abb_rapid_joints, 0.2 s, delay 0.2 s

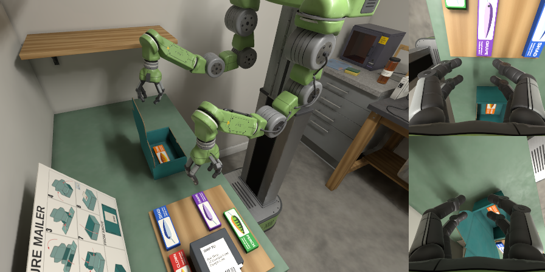R joints 2 -15 84 52 118 150 -34, 521 -213 1026, 14 0 -99, -86 50 -12, 40, tips 18 -28 147, 18 28 147, -18 28 146, -18 -28 146. L joints 6 -16 59 75 74 -163 -112, 463 235 938, 1 0 -100, 100 0 1, 55, tips 19 36 146, 18 -36 146, -18 -35 146, -18 36 146. Torso joints 750. Base. Camera 715 693 1550, -37 -68 -64, -89 44 4
T_ROB_R: MoveAbsJ [2.2,-15.0,84.1,52.4,118.3,150.3,-33.8], vmax, fine, tool0;
T_ROB_R: g_MoveTo 39.6;
T_ROB_R: Set_thumb [18.4,-27.8,146.7];
T_ROB_R: Set_index [18.4,27.8,146.6];
T_ROB_R: Set_middle [-18.4,27.7,146.2];
T_ROB_R: Set_ring [-18.4,-27.6,146.4];
T_ROB_L: MoveAbsJ [5.9,-16.1,59.5,75.1,73.8,-163.0,-112.3], vmax, fine, tool0;
T_ROB_L: g_MoveTo 55.5;
T_ROB_L: Set_thumb [18.6,35.8,146.3];
T_ROB_L: Set_index [18.4,-35.6,146.3];
T_ROB_L: Set_middle [-18.4,-35.5,146.2];
T_ROB_L: Set_ring [-18.4,35.8,146.1];
Set_torso [749.6];
Set_base [0.0,0.0,0.0];

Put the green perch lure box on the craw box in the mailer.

T_ROB_R: MoveAbsJ [2.2,-14.9,84.1,52.4,118.3,150.3,-33.8], vmax, fine, tool0;
T_ROB_R: g_MoveTo 40.1;
T_ROB_R: Set_index [18.4,27.8,146.0];
T_ROB_R: Set_middle [-18.4,27.8,146.2];
T_ROB_R: Set_ring [-18.4,-27.3,146.3];
T_ROB_L: MoveAbsJ [22.7,-17.1,56.4,79.2,75.0,-164.7,-127.7], vmax, fine, tool0;
T_ROB_L: g_MoveTo 55.8;
T_ROB_L: Set_thumb [18.6,36.0,146.4];
T_ROB_L: Set_index [18.4,-35.1,146.3];
T_ROB_L: Set_middle [-18.4,-35.0,146.3];
T_ROB_L: Set_ring [-18.4,35.3,146.2];
Set_base [0.1,0.1,0.0];
